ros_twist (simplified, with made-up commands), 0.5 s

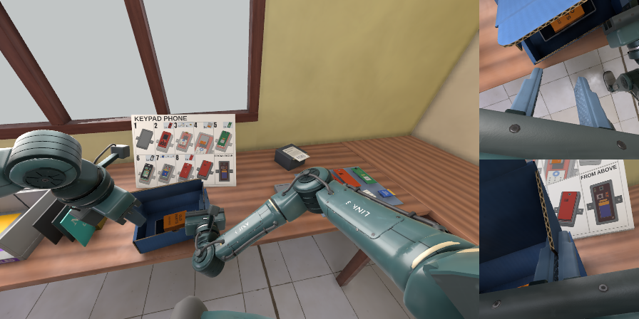R 522 0 105, 100 -1 -6, -2 -99 -10, 2. L 406 159 214, 26 -9 -96, -61 -79 -10, 40. Base. Head -14 35. Camera 114 -22 543, 79 -20 -58, -25 -97 0

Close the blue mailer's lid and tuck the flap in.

right_twist: {linear: {x: 0.000, y: 0.000, z: 0.000}, angular: {x: 0.00, y: 0.00, z: 0.00}}
right_gripper: {position: 0.000}
left_twist: {linear: {x: 0.086, y: -0.045, z: 0.108}, angular: {x: 0.15, y: 0.17, z: -0.70}}
left_gripper: {position: 0.072}
cmd_vel: {linear: {x: 0.000, y: 0.000}, angular: {z: 0.000}}
head: {pan: 0.00, tilt: 0.00}
